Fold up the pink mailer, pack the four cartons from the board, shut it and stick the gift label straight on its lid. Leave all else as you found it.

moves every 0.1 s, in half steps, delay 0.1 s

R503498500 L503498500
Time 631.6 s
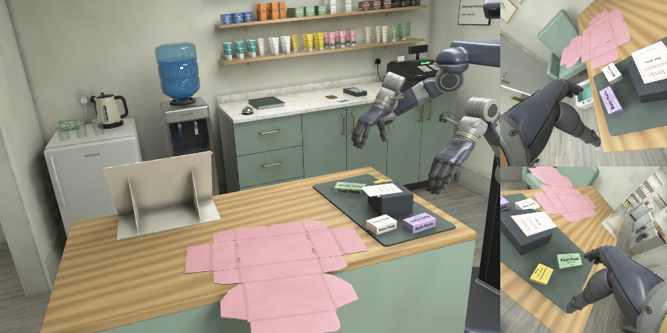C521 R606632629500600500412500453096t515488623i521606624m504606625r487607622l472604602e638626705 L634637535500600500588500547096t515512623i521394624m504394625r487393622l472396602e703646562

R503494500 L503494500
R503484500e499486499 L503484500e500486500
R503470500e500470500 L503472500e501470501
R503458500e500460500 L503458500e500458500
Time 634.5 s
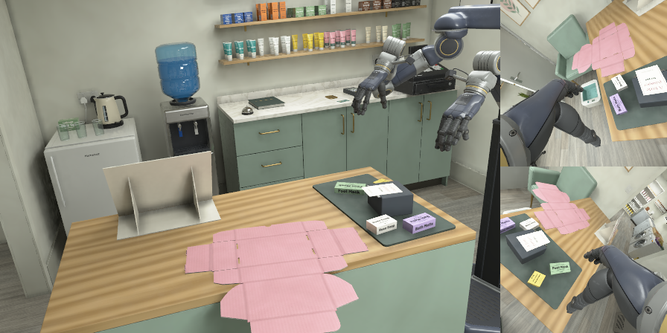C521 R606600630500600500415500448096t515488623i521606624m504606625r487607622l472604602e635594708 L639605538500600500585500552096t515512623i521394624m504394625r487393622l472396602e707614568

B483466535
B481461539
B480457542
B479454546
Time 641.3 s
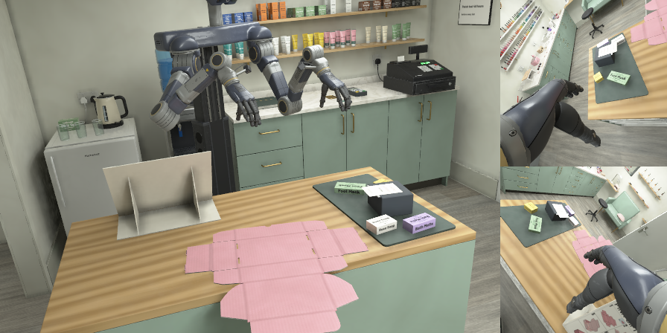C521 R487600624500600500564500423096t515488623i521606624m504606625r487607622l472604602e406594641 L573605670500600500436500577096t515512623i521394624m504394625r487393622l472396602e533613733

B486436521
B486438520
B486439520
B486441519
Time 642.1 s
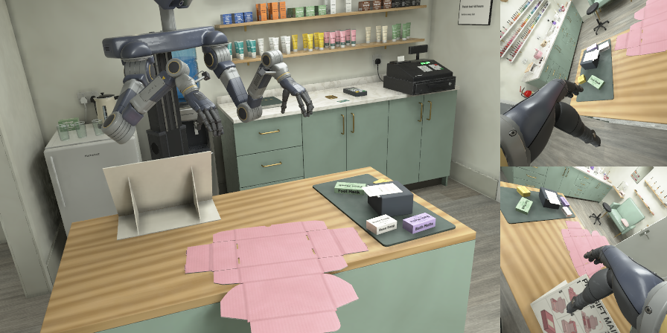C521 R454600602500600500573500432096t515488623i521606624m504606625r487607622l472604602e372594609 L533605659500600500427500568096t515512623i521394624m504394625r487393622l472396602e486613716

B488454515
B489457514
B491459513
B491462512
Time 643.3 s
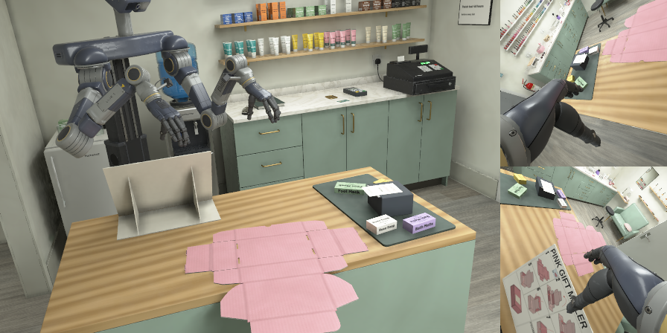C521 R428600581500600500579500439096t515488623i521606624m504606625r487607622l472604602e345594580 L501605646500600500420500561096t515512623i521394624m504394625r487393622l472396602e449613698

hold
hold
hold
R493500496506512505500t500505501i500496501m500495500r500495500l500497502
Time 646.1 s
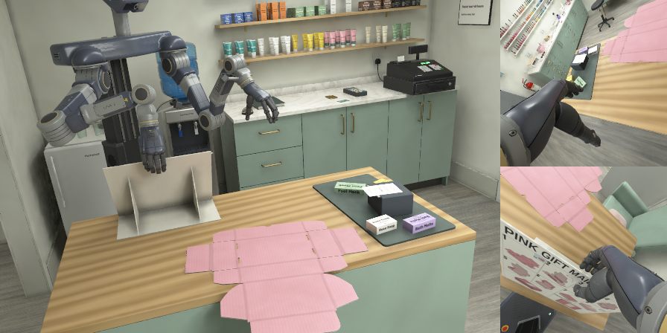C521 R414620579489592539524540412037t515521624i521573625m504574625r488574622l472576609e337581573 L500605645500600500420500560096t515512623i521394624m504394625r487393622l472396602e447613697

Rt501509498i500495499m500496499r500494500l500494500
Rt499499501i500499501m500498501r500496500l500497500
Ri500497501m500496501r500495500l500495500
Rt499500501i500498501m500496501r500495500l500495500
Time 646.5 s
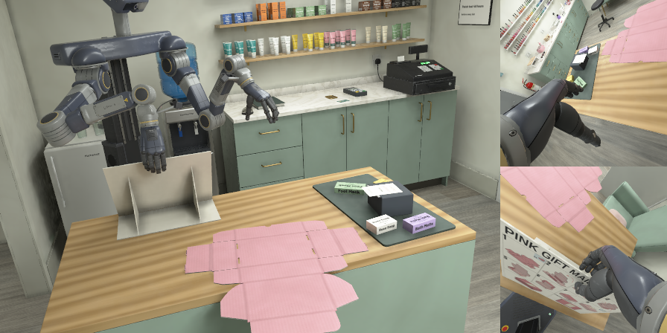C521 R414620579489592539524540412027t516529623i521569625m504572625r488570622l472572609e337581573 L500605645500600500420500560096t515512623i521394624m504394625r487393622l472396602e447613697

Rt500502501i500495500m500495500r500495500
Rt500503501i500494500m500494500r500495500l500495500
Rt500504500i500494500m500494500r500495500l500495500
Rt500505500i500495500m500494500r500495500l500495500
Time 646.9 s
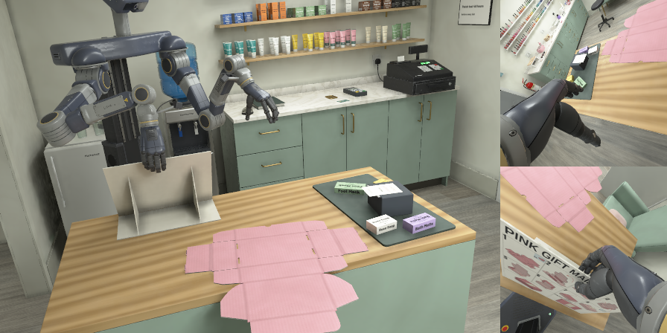C521 R414620579489592539524540412022t515529625i521564626m504567626r488564622l472567609e337581573 L500605645500600500420500560096t515512623i521394624m504394625r487393622l472396602e447613697

Rt500506500i500494500m500494500r500495500l500495500
Rt500505500i500494500m500494500r500495500l500495500
Rt500506500i500494500m500494500r500495500l501495500
Rt500501500i500494500m500494500r500494500l501494500
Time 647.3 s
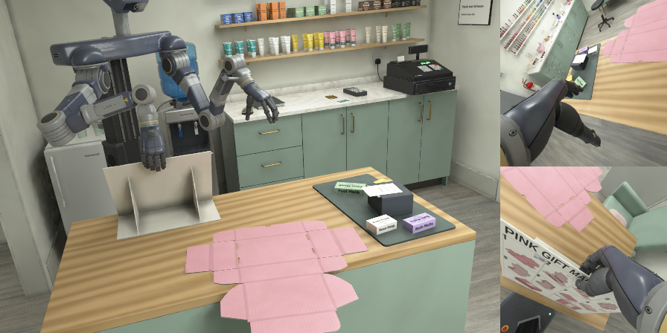C521 R414620579489592539524540412009t515534625i521557626m504559626r488558622l472560609e337581573 L500605645500600500420500560096t515512623i521394624m504394625r487393622l472396602e447613697

Rt500500499i500495499m500494499r500494500l500495500
Rt501508498m500498499r500494500l500494500
Rt502524491i499490495m500496497
Rt504537483i499484492m501493496
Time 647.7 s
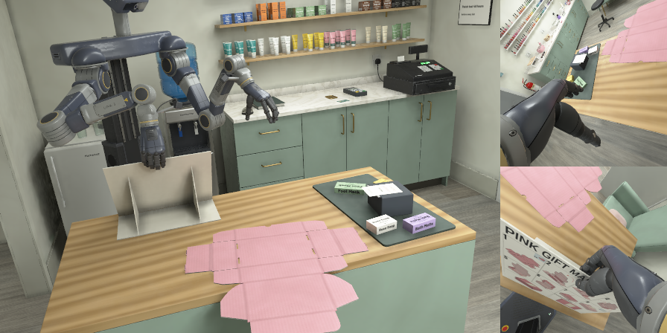C521 R414620579489592539524540412002t515535625i521551625m504553625r488551622l472554609e337581573 L500605645500600500420500560096t515512623i521394624m504394625r487393622l472396602e447613697

Rt506541477i498480489m501492495r501492496l501497499
Rt506539478r502491495
Ri500479489m500492496r502490495l502496499
Rr502491496
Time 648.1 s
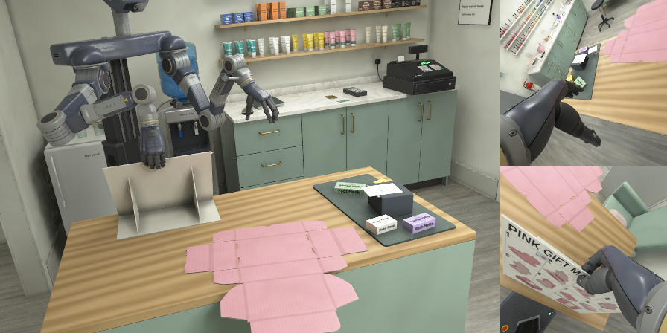C521 R414620579489592539525540412000t515539624i521551625m505552624r487551622l472552609e337581573 L500605645500600500420500560096t515512623i521394624m504394625r487393622l472396602e447613697

R499496507497502500500r501492496l501497499
R494486524493502499500e503486494
R488472543489502498500e499460486
R486464552489500498500e499436480
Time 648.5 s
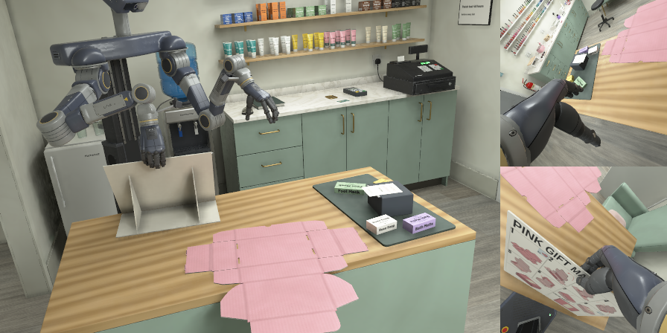C521 R414619581490592537525538411000t516540624i521551625m504551624r487550622l472550609e337580572 L500605645500600500420500560096t515512623i521394624m504394625r487393622l472396602e447614697

R486462555489500498500e509424481
R488454549490500499500e518418484
R488448540492500500500e515414486
R486444522493496499500t503538479i498477488m501494497r501495498e498418493
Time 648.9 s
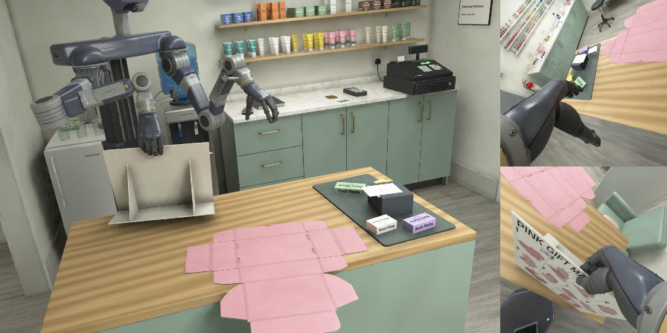C521 R411611591492596528525530408000t516540624i521552625m504550623r487548621l473548609e338564569 L500605645500600500420500560096t515512623i521394624m504394625r487393622l472396602e447613697

R482448502496490499500e476432503
R473466473499480499500e445464513
R468484449500468500500e419500518
R464494435500464500500i499475486r501497498e413518524
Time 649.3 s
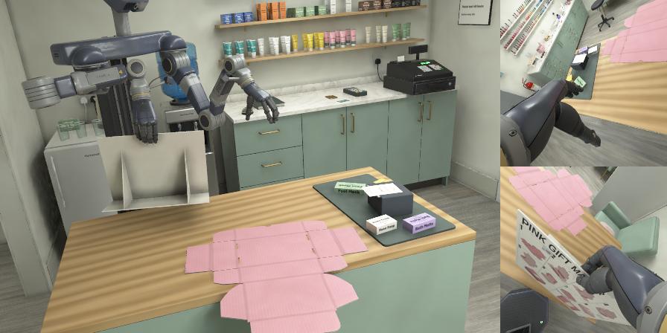C521 R407602591491597524533525409000t516540624i520552625m504551624r487547621l473548609e332550569 L500605645500600500420500560096t515512623i521394624m504394625r487393622l472396602e447613697

R462498431500464500500e424536528
R464500430500464500500e434536529
R464500432500464500500t502537479r501495498e445528528
R464500432500464500500e455520526
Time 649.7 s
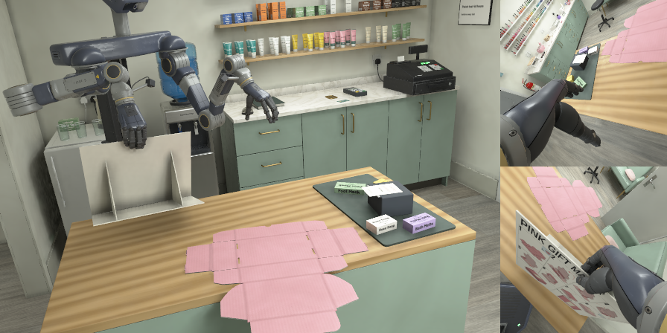C521 R399601575485597521556526422000t516540624i520552625m504551624r487548621l473548609e314556575 L500605645500600500420500560096t515512623i521394624m504394625r487393622l472396602e447613697

R462498431499462501500e460516523
R462498431497462500500r501497498e473514518
R463500434500464500500e484514512
R463500434500464500500e495512506
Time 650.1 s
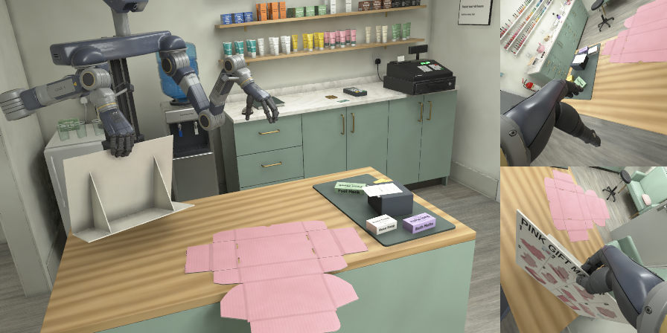C521 R391602559480597516576526440000t516540624i520552625m504551624r487547621l473548609e305561580 L500605645500600500420500560096t515512623i521394624m504394625r487393622l472396602e447614697

R464498432497464500500t502537479r501495498e497510503
R464498432497464500500e506506497
R463498434499462501500e514504491
R463500434499462501500r501497498e521502486
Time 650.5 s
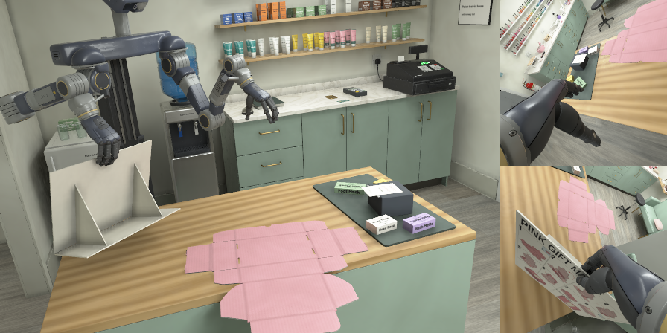C521 R383602543476597510589526463000t516540624i520552625m504551624r487547621l473548609e304563581 L500605645500600500420500560096t515512623i521394624m504394625r487393622l472396602e447613697

R463500434500464500500e522496485
R463498434500464500500e532494480
R463496434497462500500t501537479r501495498e537492477
R463498434497462500500e544482472
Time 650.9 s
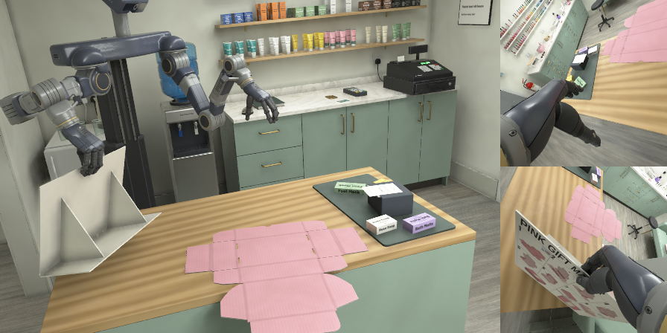C521 R375603527475597504596526489000t516540624i520552625m504551624r488548621l473548609e309563578 L500605645500600500420500560096t515512623i521394624m504394625r487393622l472396602e447613697

R462498431499464501500
R463496434499466501500
R466498439499468501500
R477498463499478501500
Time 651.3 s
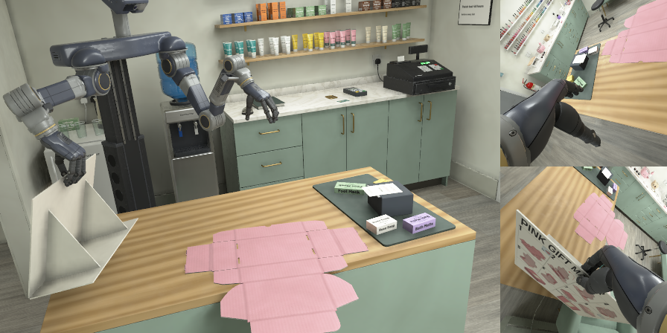C521 R367603511475597496595526515000t516540624i520552625m504551624r488548622l473548609e320559572 L500605645500600500420500560096t515512623i521394624m504394625r487393622l472396602e448614697

Rr501497498
R497496503497498500500
hold
Rr501495498
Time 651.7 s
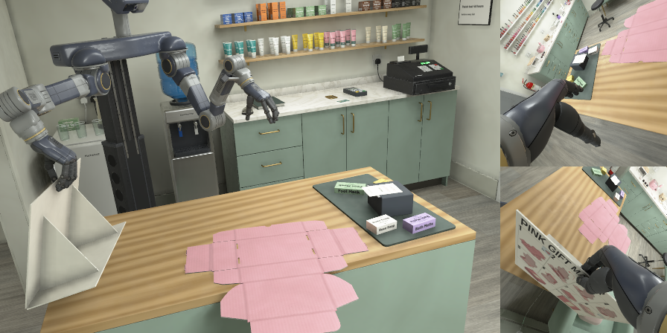C521 R364603506475597493593526525000t516540624i520552625m504551624r488548622l473548609e327557570 L500605645500600500420500560096t515512623i521394624m504394625r487393622l472396602e448614697

hold
hold
R500496506
R500494508
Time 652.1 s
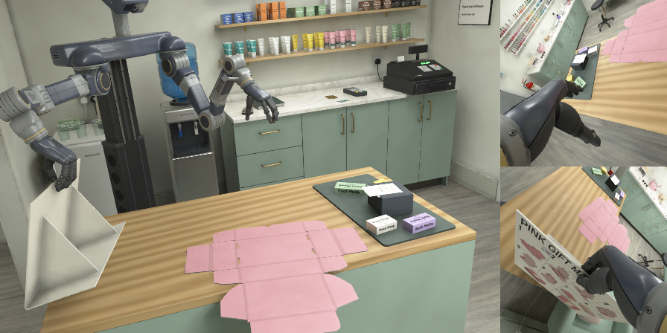C521 R364603506475597493593526525000t516540624i520552625m504551624r488548622l473548609e327557570 L500605645500600500420500560096t515512623i521394624m504394625r487393622l472396602e448614697

hold
hold
Rt500536479
hold
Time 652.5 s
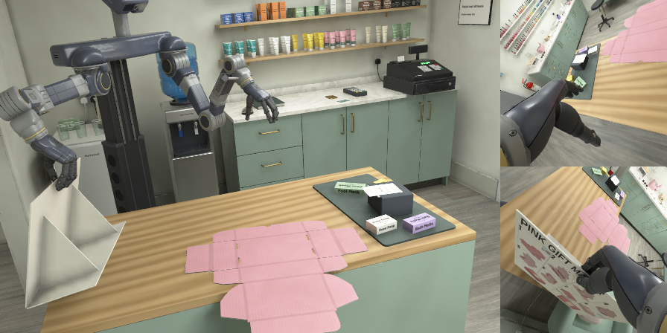C521 R364603506475597493593526525000t516540624i520552625m504551624r488548622l473548609e326557570 L500605645500600500420500560096t515512623i521394624m504394625r487393622l472396602e448614697

R506504505500496500500
R521522503500486500500
R530536503499482501500
R531536504499486501500
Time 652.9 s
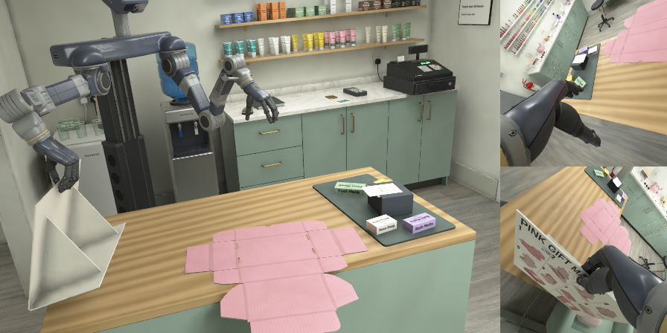C521 R366606506476597492592525529000t516540624i520552625m504551624r488548622l473548609e329558570 L500605645500600500420500560096t515512623i521394624m504394625r487393622l472396602e448614697

R527530509499490504500
R530524514497496506500e515508498
R535518518496500507500e508504500
R539516522495500509500
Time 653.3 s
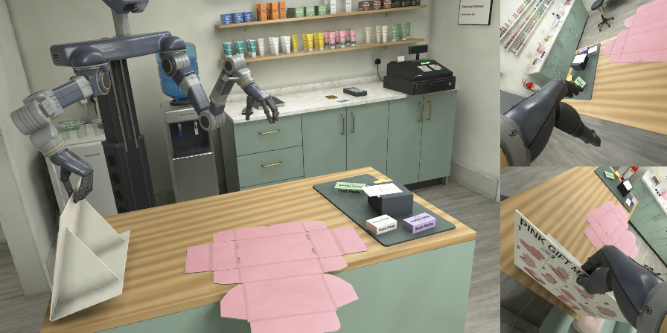C521 R373613507474596490589528536000t515540624i520552625m504551624r488548622l473548609e333561569 L500605645500600500420500560096t515512623i521394624m504394625r487393622l472396602e447613697

R542516522495500509500
R538514518495500509500
R532512515496500507500
R528512514497500506500
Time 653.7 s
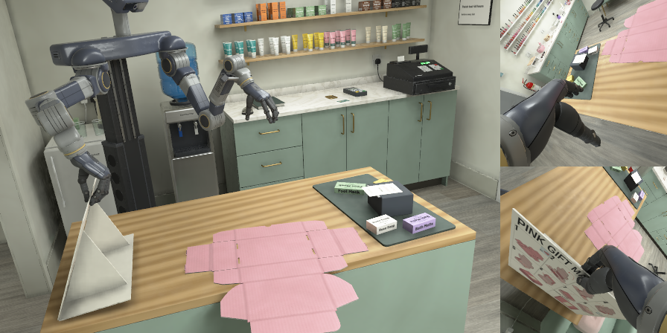C521 R381617510467593486587536535000t515540624i520552625m504551624r488549622l473549609e335563569 L500605645500600500420500560096t515512623i521394624m504394625r487393622l472396602e447614697

R525512514497500506500t499523490i499485493m500496498r500497498
R513506512t500504499i500497499m500499500r500499500
R505500507t500499500i501501500m500501500r500501500l500501500
Rt501498500i503503500m500503500r501502500l500502500
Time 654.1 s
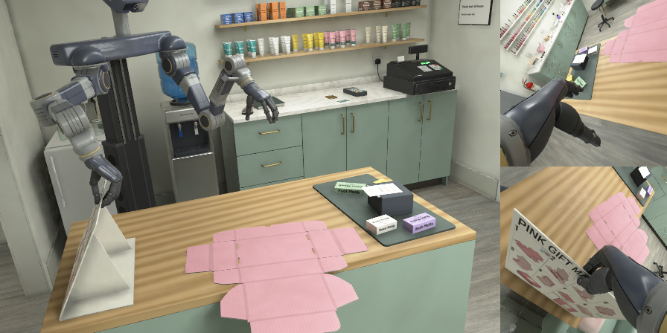C521 R386620512463592485585540535000t514539624i517552625m504551624r487549622l472549609e338564568 L500605645500600500420500560096t515512623i521394624m504394625r487393622l472396602e447613697

Rt501498500i501504500m500504500r500505500l500503500
Rt501495500i500507500m500507500r501508500l500508500
Rt501485499i501515500m500514500r500518500l499517501
Rt500486500i501515501m500515501l500519501
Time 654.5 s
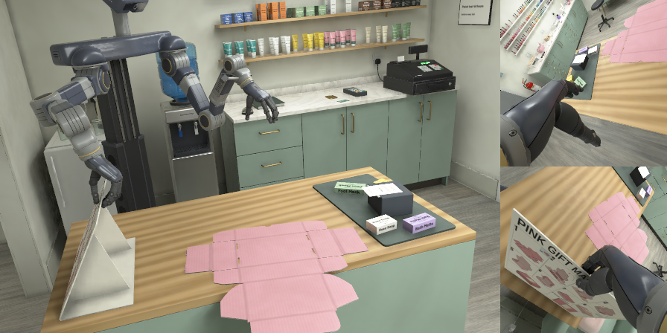C521 R386620512463592485585540534006t515535625i520557625m504556624r488554622l473553609e338564568 L500605645500600500420500560096t515512623i521394624m504394625r487393622l472396602e447614697

Rt500490500i501511500m500512501r500509499
Rr500506499l501509499
hold
R503492506t500498500i500503500m500503500r500506500l500505500
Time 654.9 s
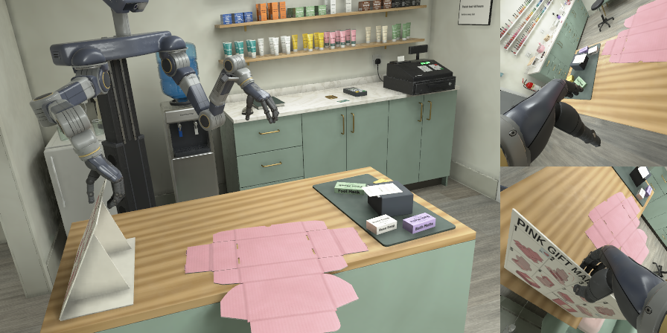C521 R386620512463592485585540534034t515522624i521571625m504571625r488569622l473572610e338564568 L500605645500600500420500560096t515512623i521394624m504394625r487393622l472396602e447613697

R518466510t500496500i500504500m500504500r500506500l500505500
R531440517m500504500
R541432521
R546438520499502499500t500506500i500495500m500495500r500495500l500495500e524464497 L508500500497500497500t500495501i500504501m500505500r500505500l500503502
